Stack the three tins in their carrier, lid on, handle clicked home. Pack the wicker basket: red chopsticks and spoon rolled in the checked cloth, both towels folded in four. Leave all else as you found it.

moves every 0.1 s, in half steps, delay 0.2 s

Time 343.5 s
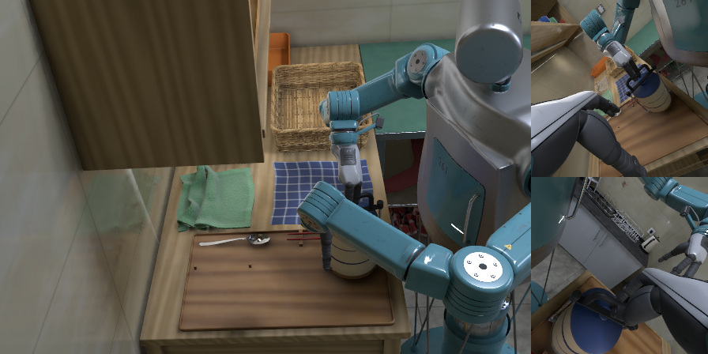C539 R533748536499600500496500400000t513543623i521550625m504550624e535740618 L512734489500600500515500401096t515512623i521396625m504394625e568693421

hold
hold
hold
hold
hold
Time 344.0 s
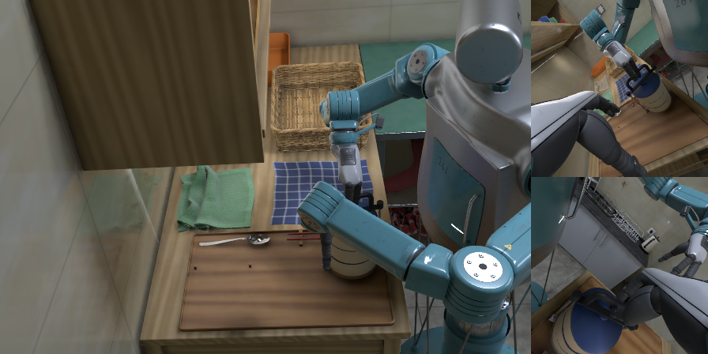C539 R533748536499600500496500400000t513543623i521550625m504550624e535740618 L512734489500600500515500401096t515512623i521396625m504394625e568693421

hold
hold
hold
hold
R500498500
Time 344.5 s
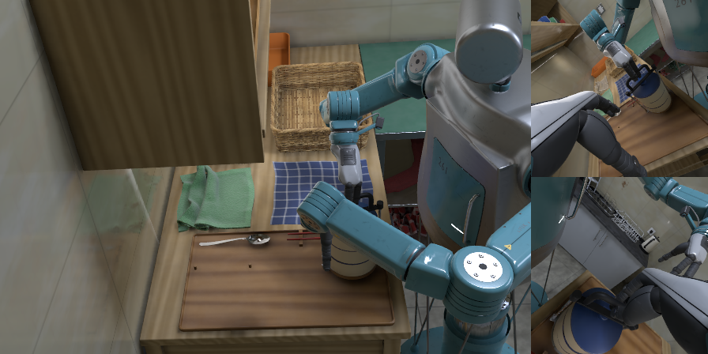C539 R533748536499600500496500400000t513543623i521550625m504550624e535740618 L512734489500600500515500401096t515512623i521396625m504394625e568693421

R500500500
R500502500
R500502500
R502502499
R502502499
